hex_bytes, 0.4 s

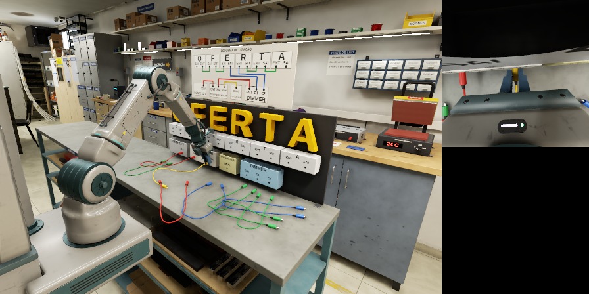R -59 448 1199, 29 90 32, 75 0 -66, 12. Base. Camera 1363, 1 29 96, 100 -2 0

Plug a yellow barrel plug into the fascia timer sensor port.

8047FF7F7800800800BA9800800800
